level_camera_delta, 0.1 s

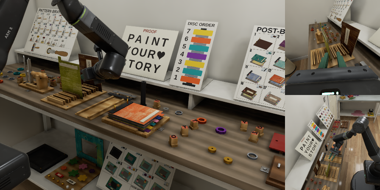R -226 331 1040, -56 40 73, 78 -5 62, 27. Base. Camera 462, 1 37 93, 100 -2 0

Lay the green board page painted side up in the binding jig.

R497501502501496501493 B500500500
